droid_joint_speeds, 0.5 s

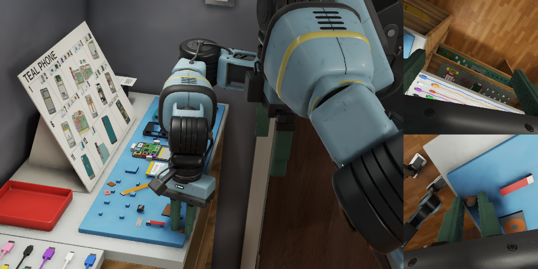R joints 121 28 -96 115 -91 84 27, 426 -78 25, 0 0 -100, 86 -50 0, 19. L joints 160 40 -82 114 -46 106 -97, 330 157 335, 0 0 -100, 0 100 0, 110. Torso joints 377. Base. Camera 538 923 744, -12 -88 -45, -99 10 7

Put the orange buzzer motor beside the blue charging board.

[-0.01, 0.00, -0.01, 0.00, -0.01, -0.01, 0.00, 0.92, 0.00, 0.00, 0.00, 0.00, 0.00, 0.00, 0.00, 0.00, 0.000, 0.000, 0.000, 0.000]
